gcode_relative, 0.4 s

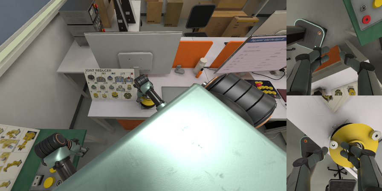R 415 -265 160, 1 -3 -100, 22 -98 3, 28, tips 0 -23 145, 12 23 146, -12 22 147. L 345 230 209, 0 0 -100, 94 34 0, 24, tips 0 21 145, 12 -19 147, -12 -20 146. Base. Camera 105 -40 886, 39 -30 -87, -60 -80 0

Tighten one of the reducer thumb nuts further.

T1 G91 G1 X-33.5 Y-42.5 Z4.4 A-0.2 B0.1 C40.9 S29.0
T2 G91 G1 X0.0 Y0.0 Z0.0 A0.0 B0.0 C0.0 S23.7
